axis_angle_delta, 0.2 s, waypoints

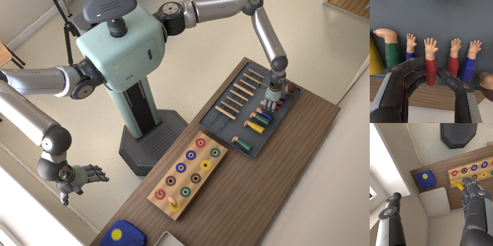R 431 -440 463, 0 0 -100, 0 100 0, 126, tips 0 -75 145, 23 74 147, 0 74 147, -23 74 147. L 525 487 45, 16 -2 -99, -23 97 -6, 19, tips 0 19 145, 23 -19 147, 0 -18 147, -23 -16 147. Base. Camera 882 -292 1454, -37 24 -90, 64 76 -6

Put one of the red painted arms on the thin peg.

right position: 0.0 0.0 0.0; index: 0.0 0.0 0.0; middle: 0.0 0.0 0.0; ring: 0.0 0.0 0.0
left position: 0.0 -1.1 0.7; rotation: -0.67 0.60 0.44 2.3; gripper: 0.4; thumb: 0.0 -1.5 -0.6; index: 0.0 0.6 -0.2; middle: 0.0 1.0 -0.3; ring: 0.0 0.8 -0.3
base: 0.0 0.0 0.0
